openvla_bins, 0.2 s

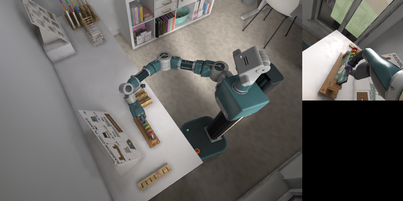R -61 106 1151, 11 59 80, 51 66 -55, 10, tips 14 35 124, 24 59 125, 6 59 125, -10 42 57, -22 41 51. Base. Camera 1990, -1 -46 -89

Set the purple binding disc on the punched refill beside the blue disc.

128 126 127 118 117 130 27 128 128 128 128 128 128 128 128 128 128 127 131 129 128 131 128 128 128
